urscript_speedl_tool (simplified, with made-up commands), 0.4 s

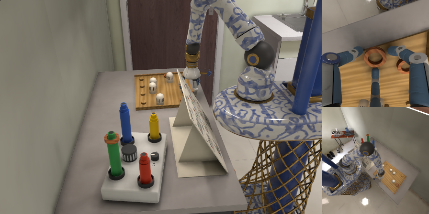R 139 729 1369, 0 100 0, -69 0 -73, 57, tips 0 -36 147, 31 18 147, -31 18 147. Base. Camera 1552, -2 51 86, 100 3 0

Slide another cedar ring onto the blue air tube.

speedl(in_tool([0.000, 0.000, 0.000, 0.00, 0.00, 0.00]), a=5)
rq_move(179)
set_thumb([0.000, 0.019, 0.000])
set_index([-0.013, -0.009, 0.000])
set_middle([0.014, -0.008, 0.000])
set_base([0.000, 0.000, 0.000])
